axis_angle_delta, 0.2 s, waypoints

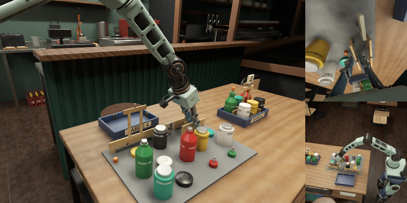R 738 -29 52, 47 -1 -88, 4 100 1, 24. Base. Camera 181 -465 416, 57 73 -37, 79 -61 2

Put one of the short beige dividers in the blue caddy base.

rotation: 0.00 -0.99 -0.10 0.1
base: 0.0 0.0 0.0
